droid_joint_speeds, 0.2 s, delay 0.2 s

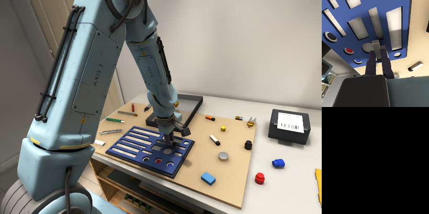R joints 8 32 8 127 -19 26 -80, 460 -7 59, 0 -1 -100, 100 -8 0, 12. Torso joints 502. Base. Camera 16 -303 499, 72 50 -48, 51 -85 -12

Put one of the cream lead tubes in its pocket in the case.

[-0.11, 0.07, -0.01, -0.07, -0.05, 0.03, 0.04, 1.00, 0.000, 0.000, 0.000, 0.00]
